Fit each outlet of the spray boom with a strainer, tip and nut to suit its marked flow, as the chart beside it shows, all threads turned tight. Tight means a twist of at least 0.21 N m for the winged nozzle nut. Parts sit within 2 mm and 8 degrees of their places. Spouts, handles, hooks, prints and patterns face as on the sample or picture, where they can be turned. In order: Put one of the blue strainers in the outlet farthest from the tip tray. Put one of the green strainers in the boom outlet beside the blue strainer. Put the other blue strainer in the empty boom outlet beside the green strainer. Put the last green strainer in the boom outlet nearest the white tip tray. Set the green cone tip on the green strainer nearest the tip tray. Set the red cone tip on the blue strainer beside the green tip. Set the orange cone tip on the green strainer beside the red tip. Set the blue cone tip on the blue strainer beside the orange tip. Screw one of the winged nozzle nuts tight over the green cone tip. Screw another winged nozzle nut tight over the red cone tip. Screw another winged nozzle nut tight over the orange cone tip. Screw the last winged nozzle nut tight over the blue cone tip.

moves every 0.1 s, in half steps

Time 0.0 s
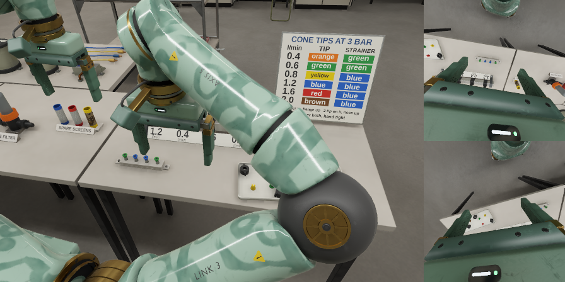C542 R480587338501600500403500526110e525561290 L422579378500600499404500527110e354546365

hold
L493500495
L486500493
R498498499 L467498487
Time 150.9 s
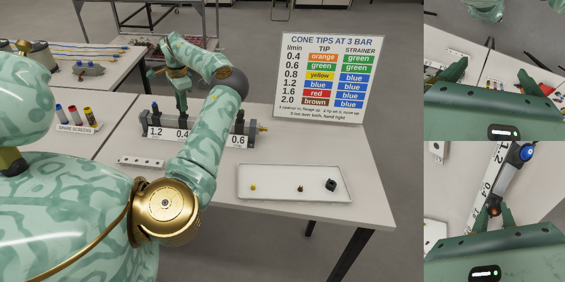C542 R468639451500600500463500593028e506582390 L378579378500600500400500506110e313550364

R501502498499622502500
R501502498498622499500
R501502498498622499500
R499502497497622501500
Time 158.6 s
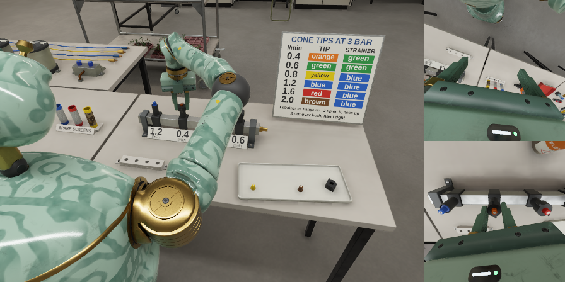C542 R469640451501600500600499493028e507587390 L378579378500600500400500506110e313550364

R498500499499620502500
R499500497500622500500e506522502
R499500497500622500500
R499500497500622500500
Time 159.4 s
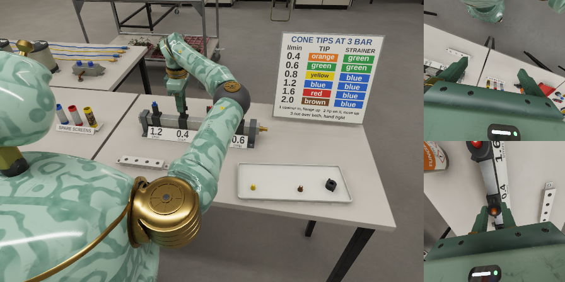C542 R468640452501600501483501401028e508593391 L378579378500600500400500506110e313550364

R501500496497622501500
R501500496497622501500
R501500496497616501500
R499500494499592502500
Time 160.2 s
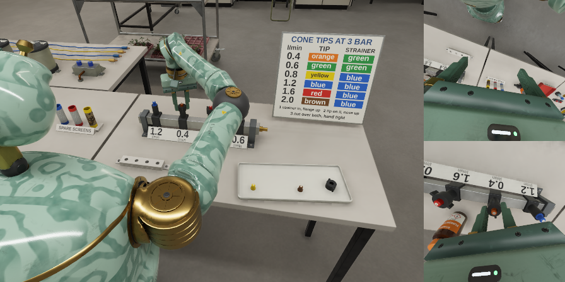C542 R469640452501600501403501478028e507597392 L378579378500600500400500506110e313550364

R499500494499496502519
R499500494499490502500
R499500494499466502500
R501498498500438500500
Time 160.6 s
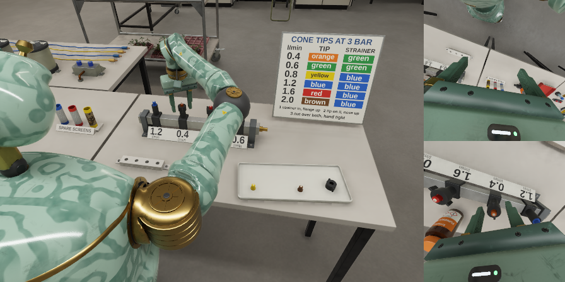C542 R468640451500600500408500461047e508597392 L378579378500600500400500506110e313550364

R500498500500410500500
R500500500500390500500
R500498500502382501500
R500498500502380501500
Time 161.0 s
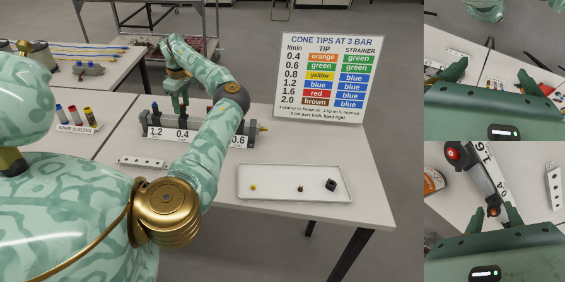C542 R468640451500600500463500407047e508594391 L378579378500600500400500506110e313550364

R500498500502380501500
R500498500502380501500
R500498500500380500500
R500498500501380498500
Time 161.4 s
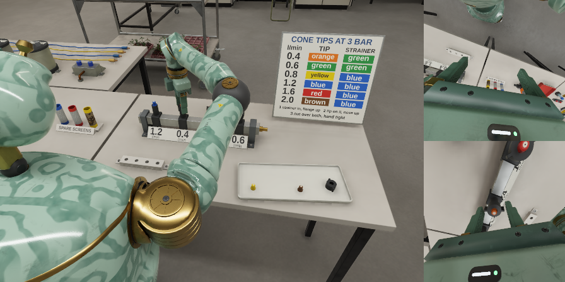C542 R468640451500600499549499413047e507590391 L378579378500600500400500506110e313550364

R500500500502380501500
R501498498502380501500
R501498498502380501500
R500498500502380501500
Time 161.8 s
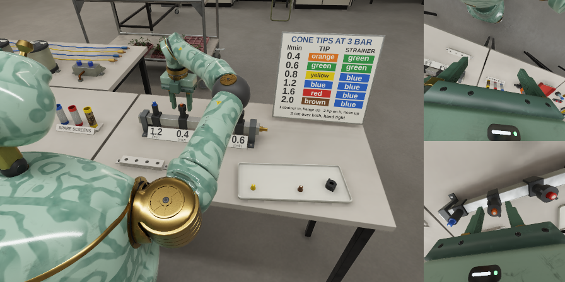C542 R469640451500600500598500483047e507588391 L378579378500600500400500506110e313550364

R500498500502380501500
R500500500503380499500
R501500498501380498500
R499498497500380500500
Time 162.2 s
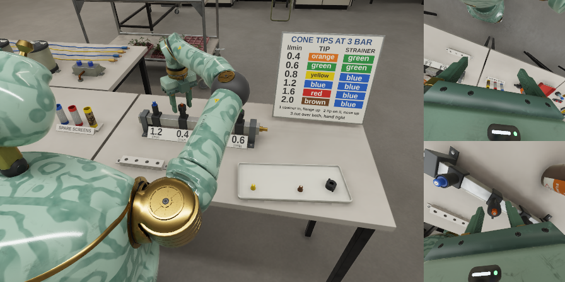C542 R469640451501600500583499556047e507585390 L378579378500600500400500506110e313550364

R500498500500380500500
R500498500502380501500
R500498500502380501500
R499498497500380500500
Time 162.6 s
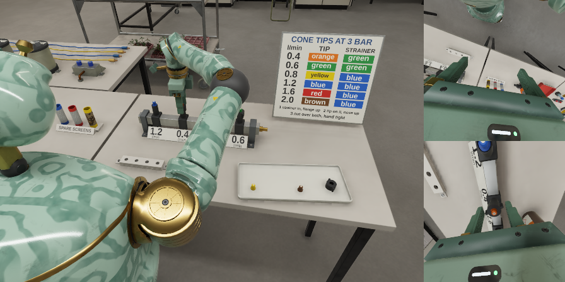C542 R469640452500600500498500600047e506584390 L378579378500600500400500506110e313550364

R499500497500380500500
R498500499500380500500
R500498500500380500500
R500498500502384501500
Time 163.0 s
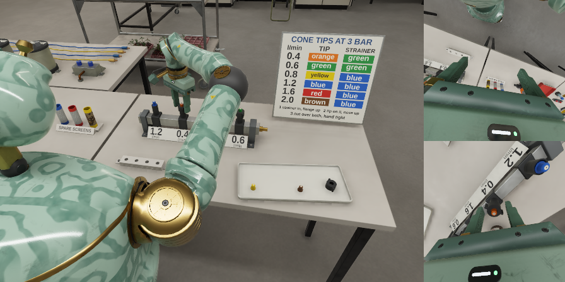C542 R468640451500600500421500562047e505582390 L378579378500600500400500506110e313550364

R501498498502410501500
R501498498500438500473
R500498500500464500500
R498500499500482500500
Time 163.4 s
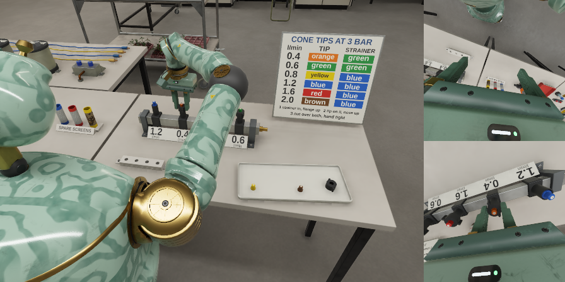C542 R469640451500600500403500525028e505581389 L378579378500600500400500506110e313550364

R500500500500492500500
hold
hold
R500500500500502500490
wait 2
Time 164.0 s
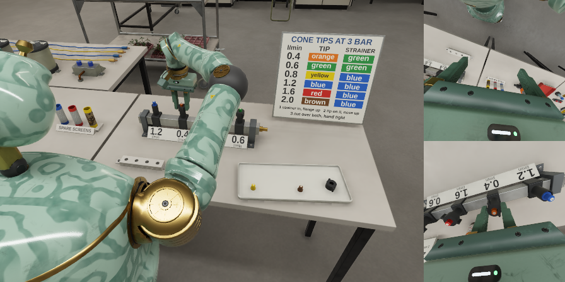C542 R469640451500600500403500524028e505581390 L378579378500600500400500506110e313550364

R500500500500530500500
R498500499500564500500
R499500497500592500500
R499500497498610499500
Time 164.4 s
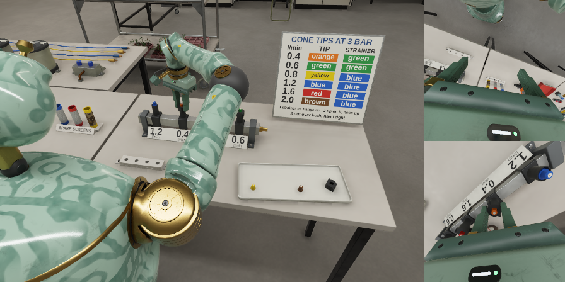C542 R469640451500600500427500568028e506582389 L378579378500600500400500506110e313550364

R499500497498620499500
R499500497498622499500e504514501
R499500497497622501500
R499500497497622501500
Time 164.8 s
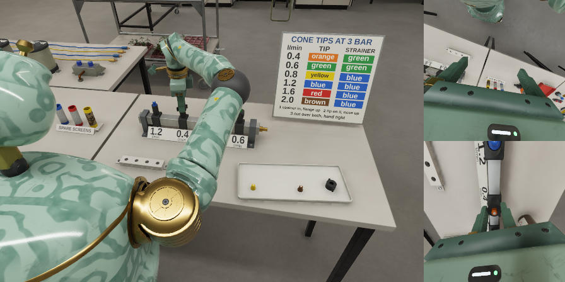C542 R469640451500600501496499600028e507584390 L379579378500600500400500506110e313550364

R498500499497620501500
R498500499497620501500
R498500499497622501500
R499500497497622501500
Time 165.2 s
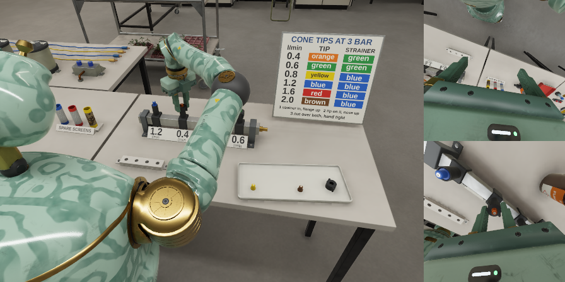C542 R469640451501600501582499557028e507585390 L378579378500600500400500506110e313550364

R499500497499622502500
R499500497499622502500
R498500499499622502500
R498502499499620502500
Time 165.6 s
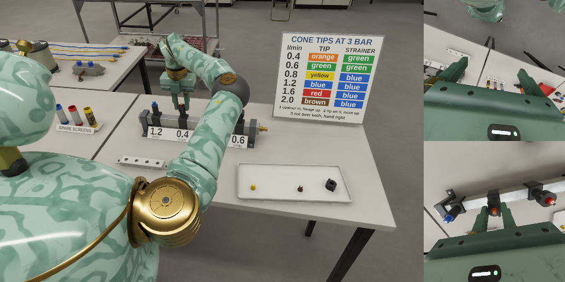C542 R469640451501600500596499472028e507587390 L378579378500600500400500506110e313550364

R498502499499620502500
R499502497499622502500
R499502497499622502500e507524500
R499502497499622502500
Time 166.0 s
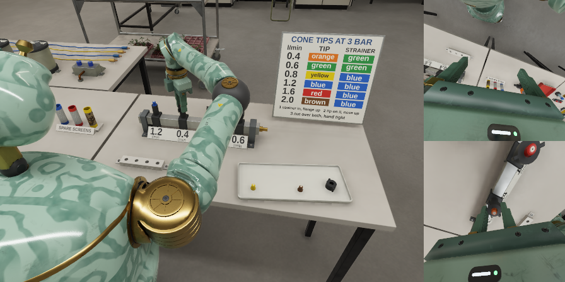C542 R469640451501600500538500408028e507590391 L378579378500600500400500506110e313550364

R499502497499620502500
R499502497500622500500
R499502497500622500500
R499502497500620500500
